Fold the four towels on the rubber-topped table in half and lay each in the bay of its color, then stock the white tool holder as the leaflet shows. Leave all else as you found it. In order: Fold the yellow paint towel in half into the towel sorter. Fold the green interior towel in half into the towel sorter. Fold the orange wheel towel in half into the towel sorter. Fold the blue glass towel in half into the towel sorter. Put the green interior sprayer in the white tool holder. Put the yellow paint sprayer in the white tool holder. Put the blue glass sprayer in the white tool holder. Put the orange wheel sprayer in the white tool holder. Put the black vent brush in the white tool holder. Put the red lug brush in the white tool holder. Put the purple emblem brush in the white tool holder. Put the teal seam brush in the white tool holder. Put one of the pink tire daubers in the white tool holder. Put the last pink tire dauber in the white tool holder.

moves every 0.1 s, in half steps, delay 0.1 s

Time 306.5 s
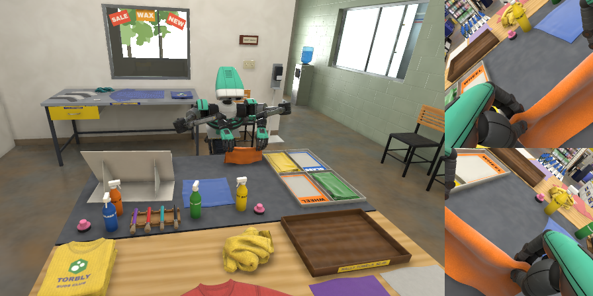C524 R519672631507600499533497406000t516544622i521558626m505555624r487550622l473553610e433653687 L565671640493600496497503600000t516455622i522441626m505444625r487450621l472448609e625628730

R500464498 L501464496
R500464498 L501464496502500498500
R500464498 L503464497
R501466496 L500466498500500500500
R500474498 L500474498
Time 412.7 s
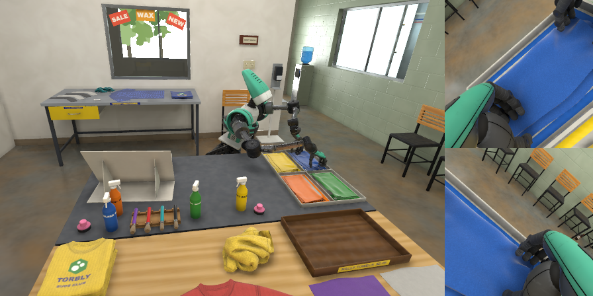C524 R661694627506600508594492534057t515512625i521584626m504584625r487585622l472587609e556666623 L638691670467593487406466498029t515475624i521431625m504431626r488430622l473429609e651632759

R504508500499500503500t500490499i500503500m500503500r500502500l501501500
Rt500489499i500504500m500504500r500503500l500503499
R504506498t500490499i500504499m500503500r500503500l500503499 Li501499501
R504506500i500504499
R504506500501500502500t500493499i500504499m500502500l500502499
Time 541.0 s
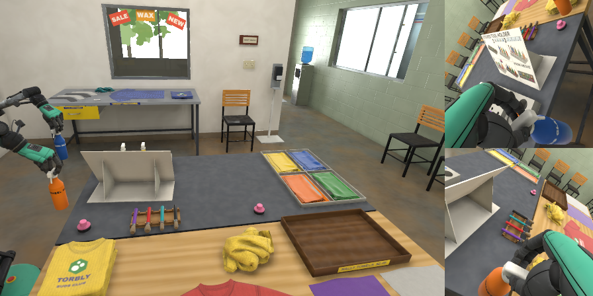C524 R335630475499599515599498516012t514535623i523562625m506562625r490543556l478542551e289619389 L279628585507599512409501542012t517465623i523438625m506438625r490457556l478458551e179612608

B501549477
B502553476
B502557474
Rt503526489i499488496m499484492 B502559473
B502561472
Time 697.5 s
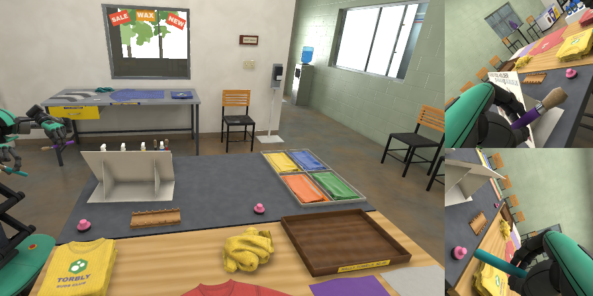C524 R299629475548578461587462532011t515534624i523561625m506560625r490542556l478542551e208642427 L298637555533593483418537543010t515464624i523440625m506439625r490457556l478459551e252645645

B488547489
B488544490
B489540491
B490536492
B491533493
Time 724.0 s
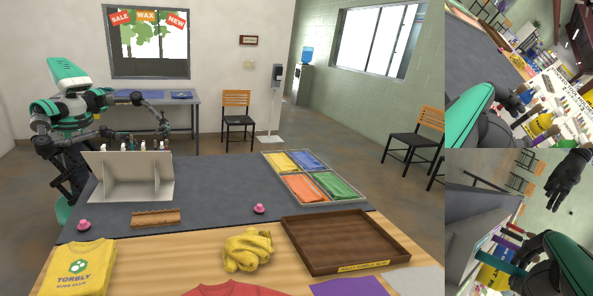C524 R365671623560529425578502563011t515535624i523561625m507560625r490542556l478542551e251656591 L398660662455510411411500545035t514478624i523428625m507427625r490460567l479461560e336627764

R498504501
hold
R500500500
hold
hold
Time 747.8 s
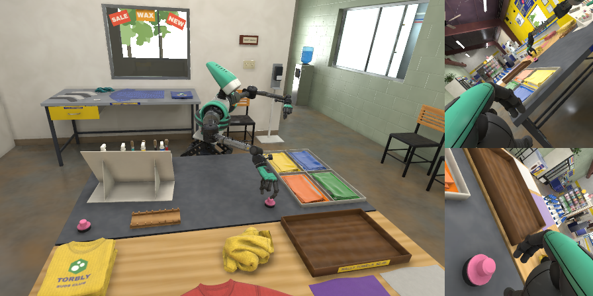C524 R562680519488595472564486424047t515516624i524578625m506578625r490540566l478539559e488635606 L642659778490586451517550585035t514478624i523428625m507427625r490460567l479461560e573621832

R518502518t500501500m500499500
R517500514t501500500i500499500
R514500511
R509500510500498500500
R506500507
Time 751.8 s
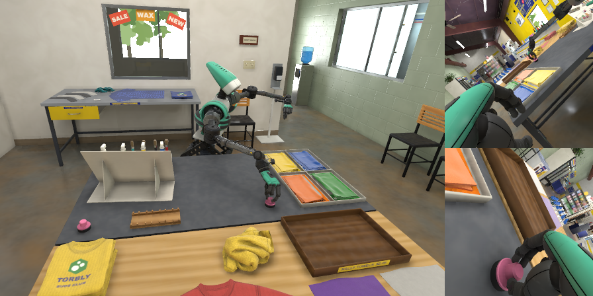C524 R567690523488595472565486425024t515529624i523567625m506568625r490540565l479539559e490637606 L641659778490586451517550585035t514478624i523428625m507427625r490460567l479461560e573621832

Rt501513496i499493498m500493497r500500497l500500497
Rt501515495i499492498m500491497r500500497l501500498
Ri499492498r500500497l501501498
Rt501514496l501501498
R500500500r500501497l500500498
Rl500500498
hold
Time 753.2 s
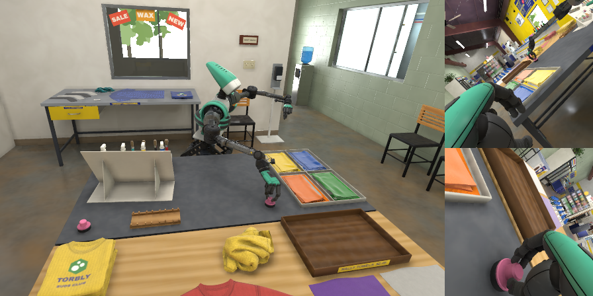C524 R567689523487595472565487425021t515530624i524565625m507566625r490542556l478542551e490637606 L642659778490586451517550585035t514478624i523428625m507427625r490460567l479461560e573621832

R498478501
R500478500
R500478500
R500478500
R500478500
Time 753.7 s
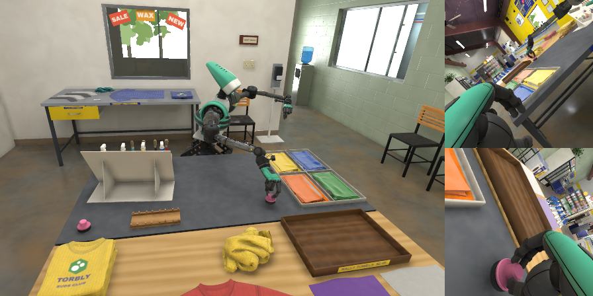C524 R567684523488595472565486425021t515530624i524565625m507566625r490542556l478542551e489636606 L642659778490586451517550585035t514478624i523428625m507427625r490460567l479461560e573621832

R500480500
R500486500
R500492500
R500496500
hold
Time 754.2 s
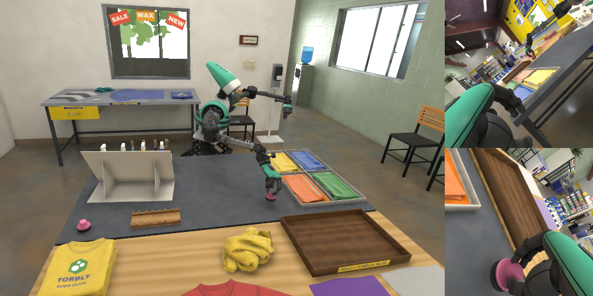C524 R567680523488595472565486425021t515530624i524565625m507566625r490542556l478542551e489635606 L642659778490586451517550585035t514478624i523428625m507427625r490460567l479461560e573621832

hold
R499498504
R501494510499498498500
R503490518
R503486524501498498500
R506482534503496495500
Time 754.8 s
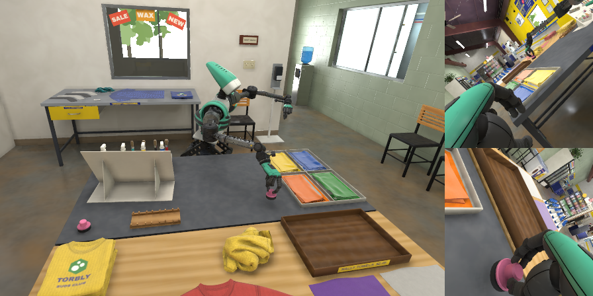C524 R568679526489595472566486426021t515530624i524565625m507566625r490542556l478542551e487634606 L642659778490586451517550585035t514478624i523428625m507427625r490460567l479461560e573621832

R508480539503494495500
R510476547501494496500
R511474551500494494500
R511472557502494493500
R512472561502494493500
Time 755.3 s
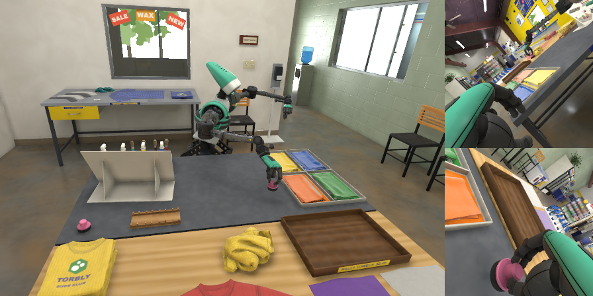C524 R571673538495596472569482429021t515530624i524565625m507566625r490542556l478542551e481631607 L642659778490586451517550585035t514478624i523428625m507427625r490460567l479461560e573621832

R513470565502492493500
R514468567502492493500
R512468569502492493500
R513468571502492493500
R515468571504492493500
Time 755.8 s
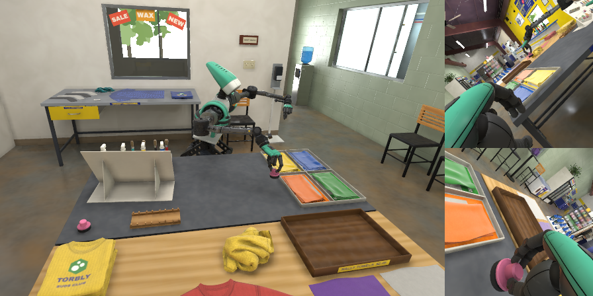C524 R575665556504596472572478434021t515530624i524565625m507566625r490542556l478542551e474627608 L642659778490586451517550585035t514478624i523428625m507427625r490460567l479461560e573621832

R515468571504492493500
R515470571502492493500
R514472569502492493500
R512474567502494493500e500504500
R511474566502494493500e502506499
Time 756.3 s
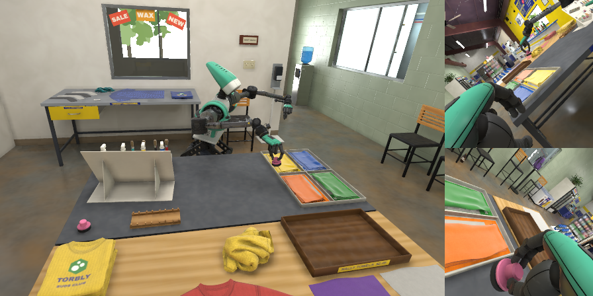C524 R580657575512596475575474439021t515530624i524565625m507566625r490542556l478542551e471625609 L642659778490586451517550585035t514478624i523428625m507427625r490460567l479461560e573621832

R513476563501494496500t502515495r500501500
R513478565501494496500
R512478569503494495500
R514476573502494493500
R513474580502492493500
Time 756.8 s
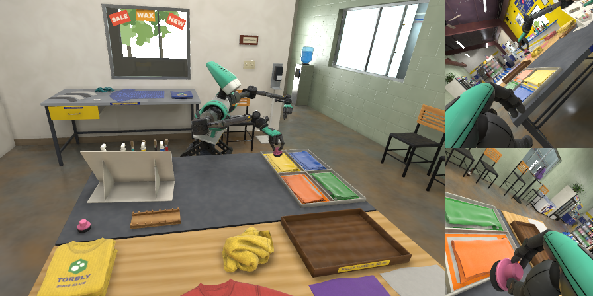C524 R585650593519595476577471443021t516530624i524565625m507566625r490543556l478542551e472626608 L642659778490586451517550585035t514478624i523428625m507427625r490460567l479461560e573621832

R514474583501492496500
R515474585501494496500
R516474587502494493500
R516474589502494493500
R516476589502492493500
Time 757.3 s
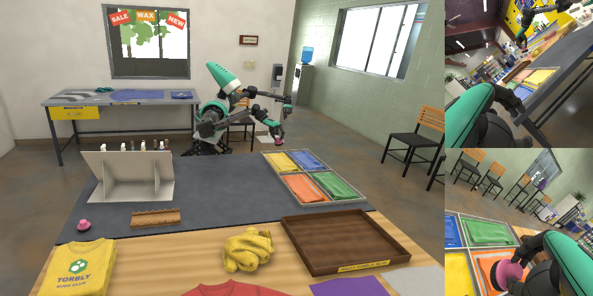C524 R590643616526594478578466447021t516530624i524565625m507566625r490543556l478542551e481629607 L642659778490586451517550585035t514478624i523428625m507427625r490460567l479461560e573621832

R516474587502492493500
R514476588503494495500e572512504
R513476586501494496500e576506509
R514478583500494494500
R513480580500494494500
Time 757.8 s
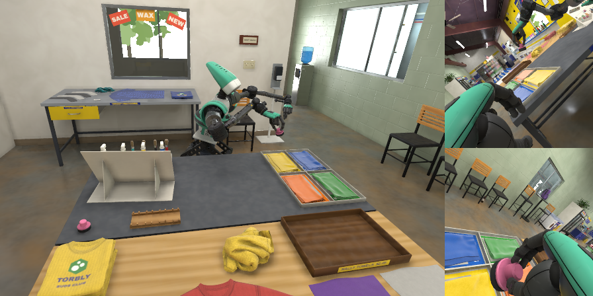C524 R595637640532593481579463452021t516530624i524565625m507566625r490543556l478542551e499632606 L642659778490586451517550585035t514478624i523428625m507427625r490460567l479461560e573621832

R512480576501494496500
R512480569501496496500
R511482566503496495500
R509486558501496498500
R509486550501496498500e544490522
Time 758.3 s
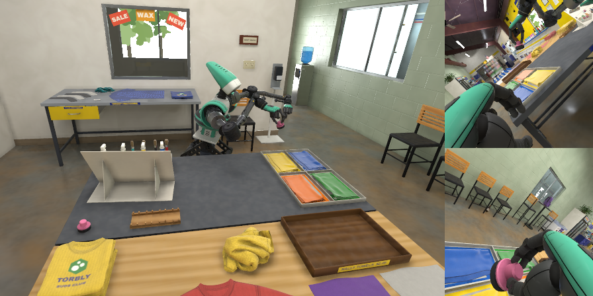C524 R600632659537591483580459455021t516530624i524565625m507566625r490543556l478542551e519634612 L642659778490586451517550585035t514478624i523428625m507427625r490460567l479461560e573620832

R508488541501496498500
R505490532
R502494522499498498500
R500496515t500515495m499493498
R500498508
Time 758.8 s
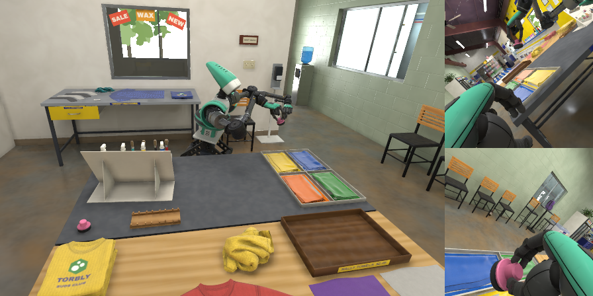C524 R602629668539591484580458457021t516530624i524565625m507566625r490543556l478542551e528632617 L642659778490586451517550585035t514478624i523428625m507427625r490460567l479461560e573620832

hold
hold
hold
B499501499
B494505497
R498498501 B487510493
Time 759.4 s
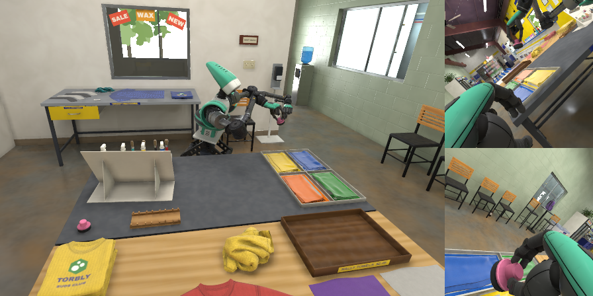C524 R602630669539591484580458457021t515530623i524565625m506566625r490543556l478542551e529632617 L642660778490586451517550585035t514478624i523428625m507427625r490460567l479461560e573620832

B480516488
B474521485
B468526482
B464529479
B461532476
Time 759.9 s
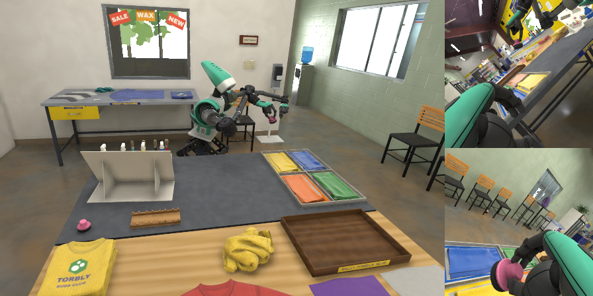C524 R587629677538591482577458453021t515530623i524565625m506566625r490543556l478542551e514632627 L633659783487586451522550584035t514478624i523428625m507427625r490460567l479461560e568620840

B458534475
B457535475
B457536475
B457535475
B459533476
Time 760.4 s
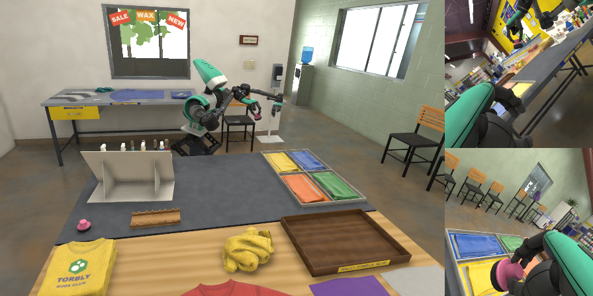C524 R563629691537590479573458446021t515530623i524565625m506566625r490543556l478542551e487632649 L619659793483586453529550581035t514478624i523428625m507427625r490460567l479461560e560620855

B463530478
B467527480
B472523484
B478518487
B484513491
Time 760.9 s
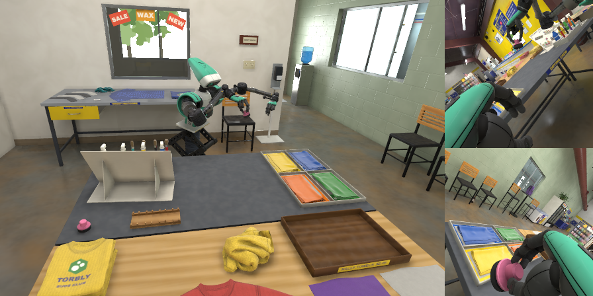C524 R546629705535590476568457441021t515530623i524565625m506566625r490543556l478542551e465632669 L609659802479586454535550579035t514478624i523428625m507427625r490460567l479461560e554620869

B491507495
B496502498
B497498500
B494495501
B491493501
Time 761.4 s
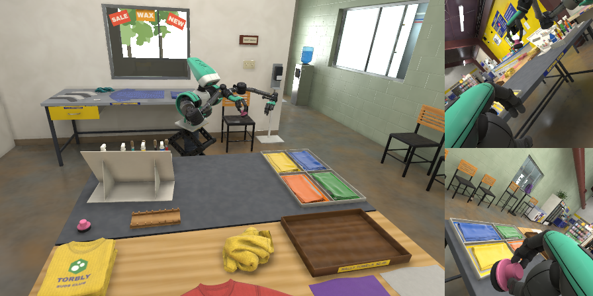C524 R543630707535591475568458440021t515530623i524565625m506566625r490543556l478542551e460632674 L607660803479586454536550578035t514478624i523428625m507427625r490460567l479461560e553620872

B487491501
B483489501
B480487501
B477484502
B474482502
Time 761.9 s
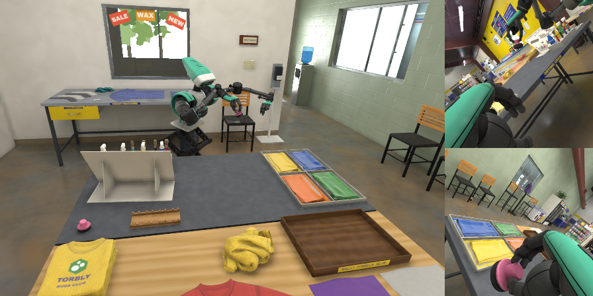C524 R532629706535591476568458440021t515530623i524565625m506566625r490543556l478542551e451632672 L596659803479586454536550579035t514478624i523428625m507427625r490460567l479461560e543620871

B471480502
B467478502
B464476503
B462475503
B460473503
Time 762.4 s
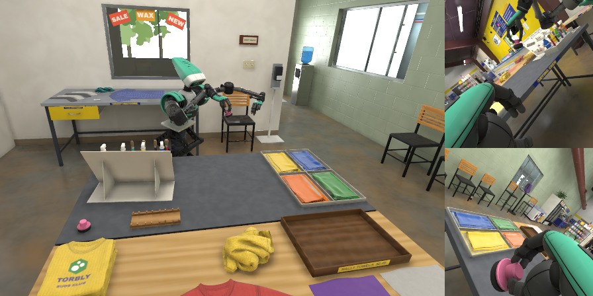C524 R512629704535591476569458441021t515530623i524565625m506566625r490543556l478542551e432632670 L575659801479586454535550579035t514478624i523428625m507427625r490460567l479461560e523620869

B457471502
B454469503
B452468503
B450466503
B449465503
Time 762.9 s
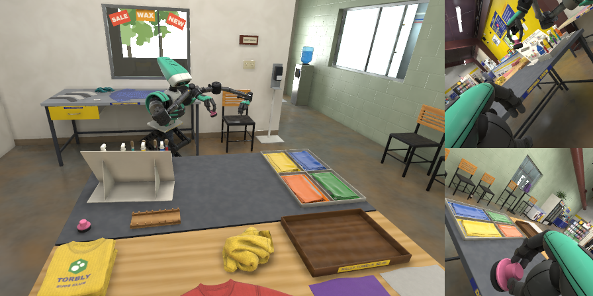C524 R484629701535591476569458441021t515530623i524565625m506566625r490543556l478542551e405632666 L546659799480586454534550579035t514478624i523428625m507427625r490460567l479461560e493620866

B447464504
B446464504
B445463504
B444462504
B443461504
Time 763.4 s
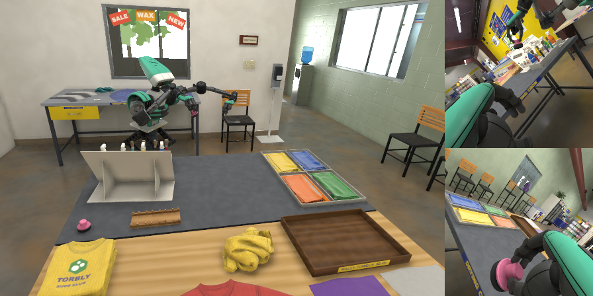C524 R451629697536591477570458442021t515530623i524565625m506566625r490543556l478542551e372632661 L511659796480586454533550580035t514478624i523428625m507427625r490460567l479461560e458620862

B442461504
B442461504
B442461504
B442461504
Ri498492498m501492497 B442461503
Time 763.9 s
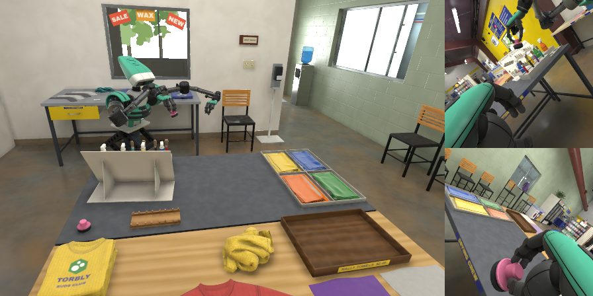C524 R414629692536591477571458443021t515530623i524565625m506566625r490543556l478542551e337632655 L473659792481586453532550580035t514478624i523428625m507427625r490460567l479461560e420620858

B443462503
B444462504
B445463504
B446464504
B447464503
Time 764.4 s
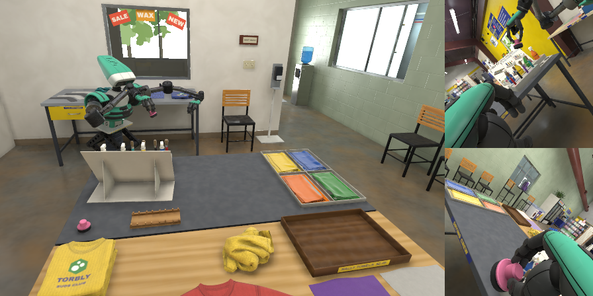C524 R379629687536590478572458444021t515530623i523565625m507566625r490543556l478542551e302632648 L437659787482586453531550581035t514478624i523428625m507427625r490460567l479461560e382620852

B448465503
B450467503
B453468504
B455469504
B457471503
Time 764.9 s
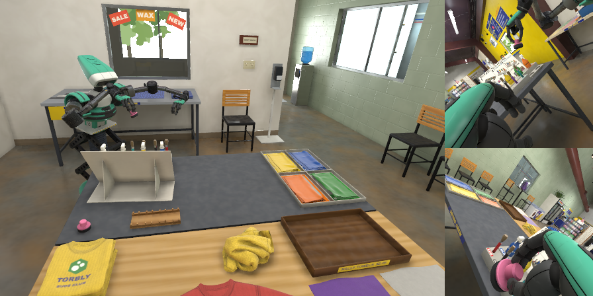C524 R348629682537590478572458445021t515530623i523565625m507566625r490543556l478542551e271632642 L404659783483586453530550581035t514478624i523428625m507427625r490460567l479461560e348620847

B459473502
B461474502
B464476502
B467478503
B471480502
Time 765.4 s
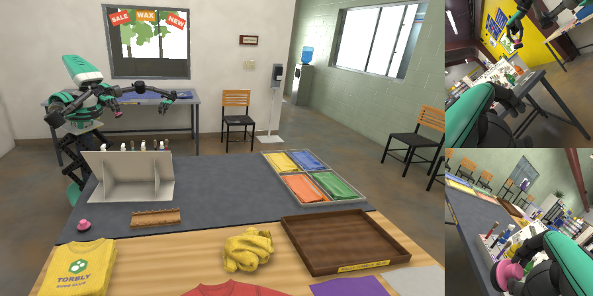C524 R324629677537590479573458446021t515530623i523565625m507566625r490543556l478542551e247632637 L379659779483586453529550581035t514478624i523428625m507427625r490460567l479461560e322620843

B474482502
Rt502515496i499493498m499492497 B477484502
B479486501
B483489501
B487491501
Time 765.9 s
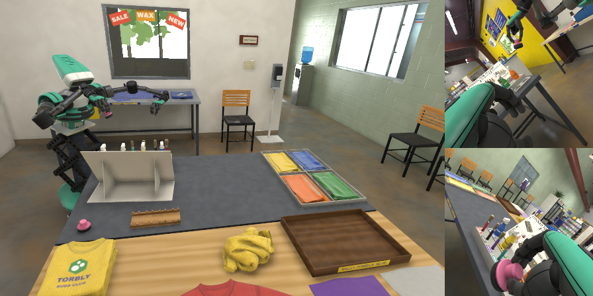C524 R309629674537590479573458446021t516530624i523565625m506566625r490543556l478542551e231632634 L364659776483586453529550582035t514478624i523428625m507427625r490460567l479461560e305620840

B490493501
B493496500
hold
B499497501
B499491503
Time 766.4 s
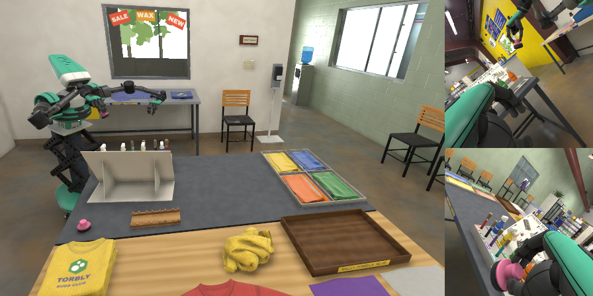C524 R305629674537590479573458447021t516530624i523565625m506566625r490543556l478542551e226632632 L359659776483586453529550582035t514478624i523428625m507427625r490460567l479461560e299620839

B498484505
R495500494502500499500 B497478507
B495471509
B494464511
B494458514
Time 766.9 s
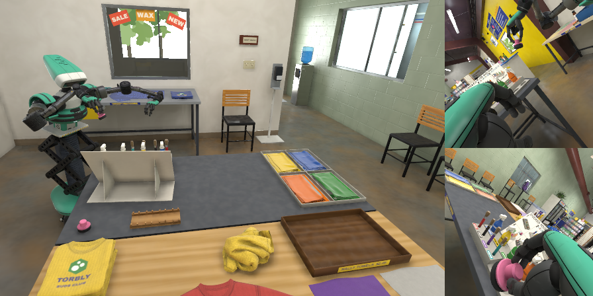C524 R301629667537591480575458448021t516530624i523565625m506566625r490543556l478542551e224632624 L353660770484586452526550582035t514478624i523428625m507427625r490460567l479461560e293620832

B493453515
B492449516
R499498496 B492445518
B492442519
B491440519
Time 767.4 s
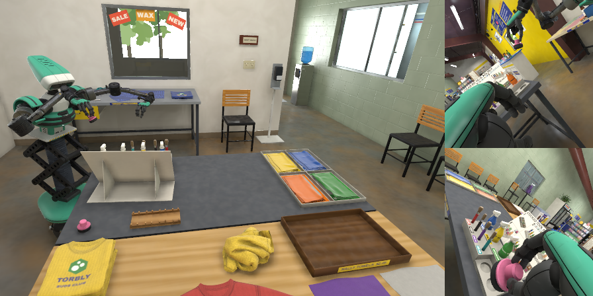C524 R294629649539591483578458453021t516530624i523565625m506566625r490543556l478542551e219632603 L339659755487586451521550584035t514478624i523428625m507427625r490460567l479461560e275620815

B491439519
B491438520
B491438520
B491439519
B492442518
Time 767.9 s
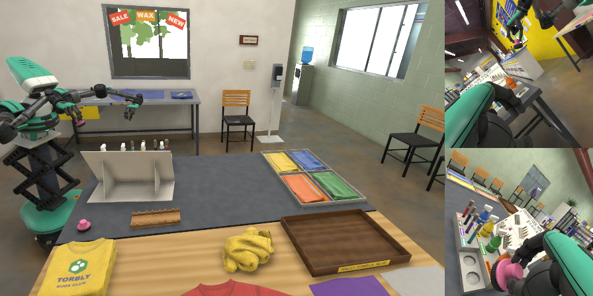C524 R285629626540591486581458459021t516530624i523565625m506566625r490543556l478542551e214632575 L323659736491586450515550585035t514478624i523428625m507427625r490460567l479461560e255620791

B492445517
Rt500515495m500493498 B492449516
B493454515
B494459514
B494464512
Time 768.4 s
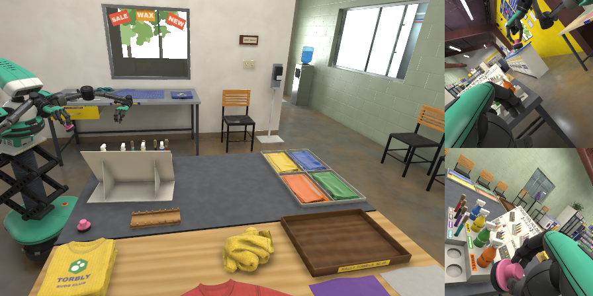C524 R280629606541591488583458464021t515530624i523565625m506566625r490543556l478542551e212632551 L310659718494587450510550586035t514478624i523428625m507427625r490460567l479461560e239620768

B495470509
B497477507
B498485505
B499492502
B501497500
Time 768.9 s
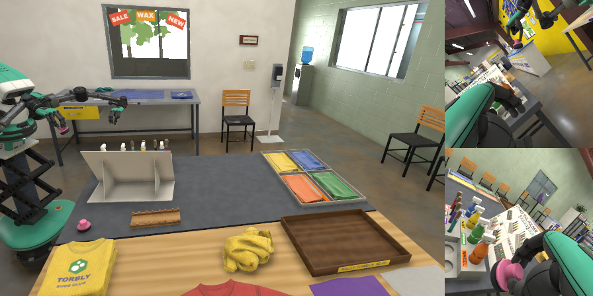C524 R278629597541591489584458466021t515530623i523565625m506566625r490543556l478542551e211632538 L305659710496587450507550586035t514478624i523428625m507427625r490460567l479461560e231620757

B505499500
B510498499
B516496498
B522494498
B526493497
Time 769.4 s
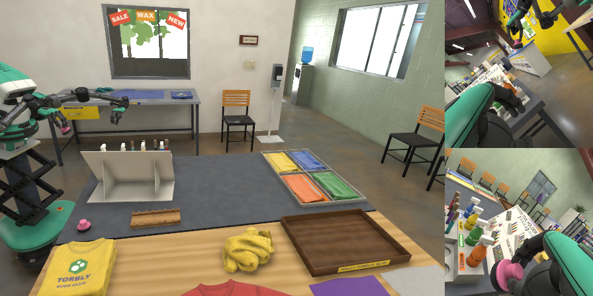C524 R282629595541590489584458466021t515530623i523565625m506566625r490543556l478542551e215632536 L310659708496586450508550586035t514478624i523428625m507427625r490460567l479461560e235620754

B530493497
B533492497
B535491497
B537490496
B538490496
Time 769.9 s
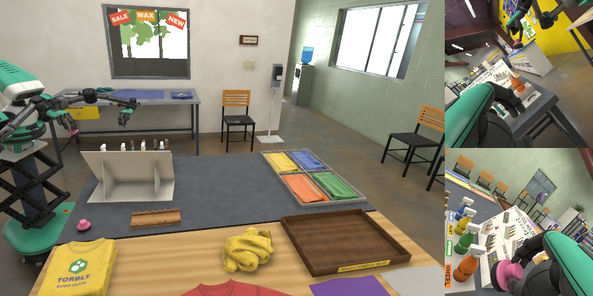C524 R299629587541591489584458465021t515530623i523565625m506566625r490543556l478542551e229632529 L328659699495586450509550586035t514478624i523428625m507427625r490460567l479461560e252620747

B538490496
B536491496
B534491496
B531492497
B528493497
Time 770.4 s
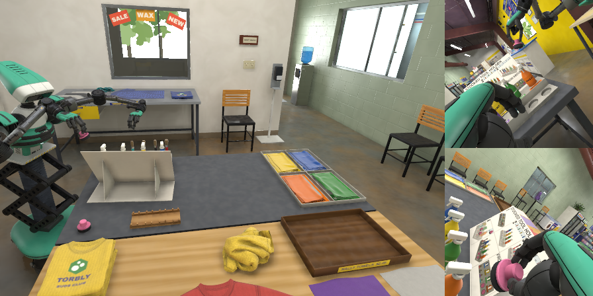C524 R317629577541591488583458464021t515530623i523565625m506566625r490543556l478542551e246632521 L347660689494586450510550586035t514478624i523428625m507427625r490460567l479461560e273620738

B523494498
Rt502515496m500492497 B518495498
B513497499
B507498499
hold
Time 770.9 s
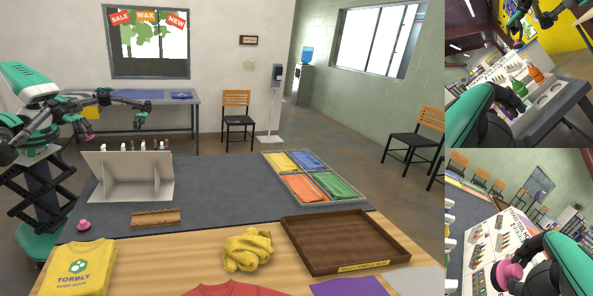C524 R326629572540591488583458463021t515530624i523565625m506566625r490543556l478542551e257632516 L357660684494586450510550586035t514478624i523428625m507427625r490460567l479461560e284620733

hold
hold
hold
hold
R497500507498498500500
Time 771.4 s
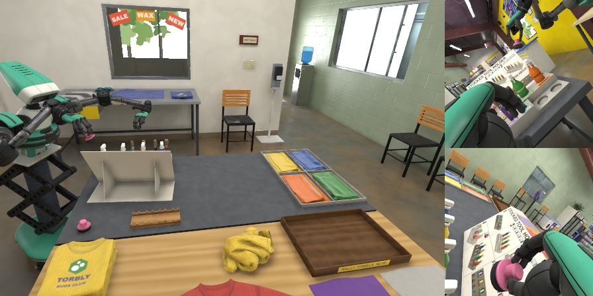C524 R326629572541591488583458463021t515530624i523565625m506566625r490543556l478542551e257632515 L357659684494586450511550586035t514478624i523428625m507427625r490460567l479461560e285620733

R493500516498494502500
R492500528497492505500
R490502537495488507500
R488504548493484508500
R486504556492480508500e523480522
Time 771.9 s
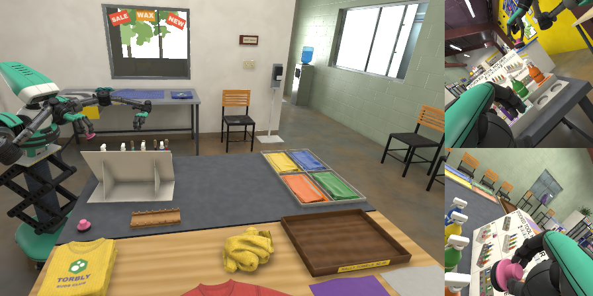C524 R324630579538592488587460471021t515530624i523565625m506566625r490543556l478542551e260632518 L357659684494586450511550586035t514478624i523428625m507427625r490460567l479461560e285620733

R485504561490480510500e521460520
R485504563490478510500e520456524
R488508564492478512500e523468528
R489508562492478512500e525482531
R490510556492480510500e525492531
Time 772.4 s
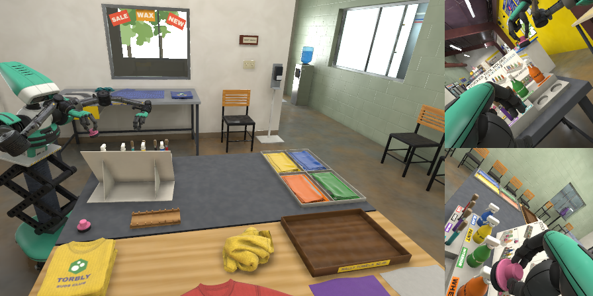C524 R321632596531594487594468492021t515530624i523565625m506566625r490543556l478542551e267623524 L357659684494586450511550586035t514478624i523428625m507427625r490460567l479461560e285620733

R494510548492482508500
R502516545493482508500
R508522543494482510500
R516532544494482510500
R524540544493482508500
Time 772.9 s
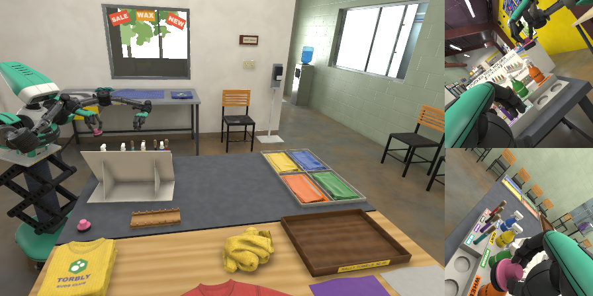C524 R321637609525596485597477511021t515530624i523565625m506566625r490543556l478542551e273623532 L357659684494586450511550586035t514478624i523428625m507427625r490460567l479461560e285620733

R532548542492482508500
R535552539493482508500
R536552535495484507500
R535552529495486505500
R533550521495488505500
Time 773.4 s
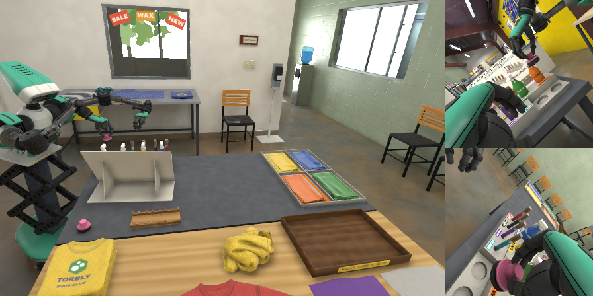C524 R330650619519597482595486527021t515530624i523565625m506566625r490543556l478542551e278628540 L357659684494586450511550586035t514478624i523428625m507427625r490460567l479461560e285620733

R530546514497492503500
R528540506498494500500
R525534501500496500500
R524534497500498502500
R523534495500498500500
